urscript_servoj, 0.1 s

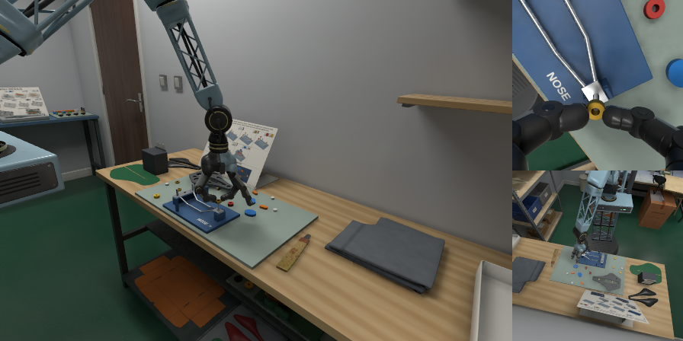R joints 6 42 -18 120 33 23 -12, 572 -201 96, -1 0 -100, 78 -63 -1, 12, tips 0 -20 158, 30 100 173, 0 15 160, -30 100 174. Torso joints 583. Base. Camera -36 -726 514, 79 50 -36, 55 -84 4
servoj([0.1088, 0.7395, -0.3168, 2.0935, 0.5703, 0.3992, -0.2021])
rq_move(235)
set_thumb([0.000, -0.020, 0.158])
set_index([0.030, 0.100, 0.173])
set_middle([0.000, 0.015, 0.160])
set_ring([-0.030, 0.100, 0.174])
set_torso([0.583])
set_base([0.000, 0.000, 0.0000])

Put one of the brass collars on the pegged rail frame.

servoj([0.1196, 0.7534, -0.3038, 2.0912, 0.5775, 0.3846, -0.2091])
rq_move(255)
set_thumb([0.000, -0.017, 0.156])
set_middle([0.000, 0.010, 0.158])
set_base([0.000, 0.000, -0.0001])
